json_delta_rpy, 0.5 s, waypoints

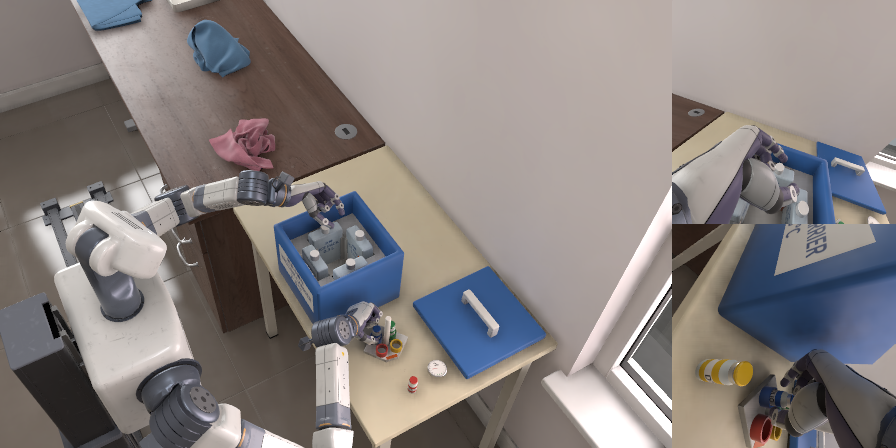R 576 -71 46, 51 -31 -80, 50 86 -1, 19, tips 15 23 125, 15 70 126, 7 43 71, -10 41 63, -21 39 57. L 580 132 290, 38 -66 -65, -87 -50 0, 20, tips 15 -22 124, 15 -71 125, 6 -43 74, -10 -41 66, -21 -39 59. Base. Camera 62 -807 1557, 31 56 -77, 87 -49 -1

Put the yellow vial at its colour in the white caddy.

{"right": {"position": {"x": -28.7, "y": 2.2, "z": 62.3}, "rotation": {"roll": 14.5, "pitch": 23.2, "yaw": -12.4}, "grip": 0.26, "thumb": {"thumb_x": 0.0, "thumb_y": -4.1, "thumb_z": 0.0}, "index": {"index_x": 0.0, "index_y": 4.0, "index_z": 0.0}, "middle": {"middle_x": 0.0, "middle_y": 0.2, "middle_z": 3.3}, "ring": {"ring_x": 0.2, "ring_y": -0.4, "ring_z": 3.0}, "little": {"little_x": 0.1, "little_y": -0.2, "little_z": 2.4}}, "left": {"position": {"x": 0.2, "y": 0.3, "z": -0.2}, "grip": 0.20, "thumb": {"thumb_x": 0.7, "thumb_y": -0.3, "thumb_z": -0.1}, "index": {"index_x": -0.1, "index_y": 0.4, "index_z": 0.0}, "middle": {"middle_x": -0.1, "middle_y": -0.1, "middle_z": 0.3}, "ring": {"ring_x": -0.1, "ring_y": 0.0, "ring_z": -0.5}, "little": {"little_x": 0.3, "little_y": -0.7, "little_z": -0.6}}, "base": {"forward": 0.0, "left": -0.2, "turn_left": 0.0}}
